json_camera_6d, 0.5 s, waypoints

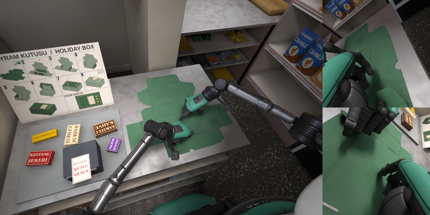R 146 46 818, -8 58 81, -95 19 -23, 73, tips 15 -15 121, 16 101 125, 6 43 75, -10 40 66, -21 39 60. L 85 152 726, 2 56 83, -89 39 -24, 31, tips 16 -15 107, 16 -78 108, 6 -44 75, -10 -40 66, -22 -40 60. Base. Camera 696, 5 -58 -81
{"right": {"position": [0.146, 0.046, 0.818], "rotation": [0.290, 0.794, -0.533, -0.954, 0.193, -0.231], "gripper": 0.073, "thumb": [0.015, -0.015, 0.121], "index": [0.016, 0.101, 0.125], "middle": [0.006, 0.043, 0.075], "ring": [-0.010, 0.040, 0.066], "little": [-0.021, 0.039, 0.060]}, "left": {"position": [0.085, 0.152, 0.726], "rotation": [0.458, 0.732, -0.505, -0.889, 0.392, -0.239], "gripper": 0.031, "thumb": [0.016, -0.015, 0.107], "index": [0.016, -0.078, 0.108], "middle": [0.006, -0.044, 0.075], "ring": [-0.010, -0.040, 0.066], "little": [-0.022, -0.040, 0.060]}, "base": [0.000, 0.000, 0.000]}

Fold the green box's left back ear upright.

{"right": {"position": [0.147, 0.056, 0.831], "rotation": [0.294, 0.789, -0.540, -0.952, 0.189, -0.242], "gripper": 0.057, "thumb": [0.013, -0.007, 0.122], "index": [0.016, 0.091, 0.127], "middle": [0.006, 0.043, 0.075], "ring": [-0.010, 0.040, 0.067], "little": [-0.021, 0.039, 0.060]}, "left": {"position": [0.014, 0.120, 0.718], "rotation": [0.457, 0.730, -0.508, -0.889, 0.392, -0.238], "gripper": 0.031, "thumb": [0.016, -0.015, 0.107], "index": [0.016, -0.078, 0.108], "middle": [0.005, -0.044, 0.074], "ring": [-0.010, -0.040, 0.066], "little": [-0.021, -0.040, 0.060]}, "base": [0.000, 0.000, 0.000]}
